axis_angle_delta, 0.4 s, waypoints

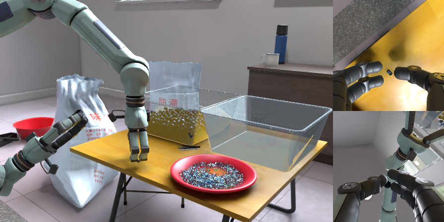R 534 283 172, 68 44 59, -28 90 -34, 3, tips 0 -14 176, 15 7 177, -15 15 178. L 666 406 18, 0 0 -100, -52 86 0, 20, tips 0 22 158, 15 -21 160, -15 -20 160. Camera 1025 -542 442, -25 93 -25, 96 26 1

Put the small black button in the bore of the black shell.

right position: 0.0 0.0 0.0; gripper: 0.0; thumb: 0.0 0.2 -0.1; index: 0.0 0.0 0.0; middle: 0.0 -0.6 -0.1
left position: 0.0 0.1 -1.1; rotation: 0.00 -0.03 1.00 0.4; gripper: 2.0; thumb: 0.0 0.1 0.0; index: 0.0 0.1 0.0; middle: 0.0 0.0 0.0
